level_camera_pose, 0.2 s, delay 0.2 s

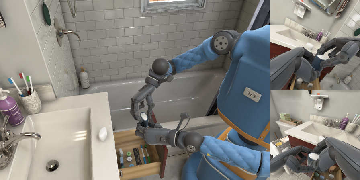R 37 605 560, 14 87 -48, -95 -1 -30, 19, tips 16 31 123, 25 66 125, 6 67 125, -13 41 59. L 38 648 555, -36 42 83, 93 5 37, 20, tips 17 -29 123, 25 -66 124, 6 -66 124, -14 -43 56. Camera 1070, 0 63 77, 100 0 0
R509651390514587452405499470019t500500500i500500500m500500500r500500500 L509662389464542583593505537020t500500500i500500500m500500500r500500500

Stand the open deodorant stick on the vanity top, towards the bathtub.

R509651390514587452405499470004t506541478i498478491m500477489r500502497 L510662389464542583593505537026t500503500i500497500m500497500
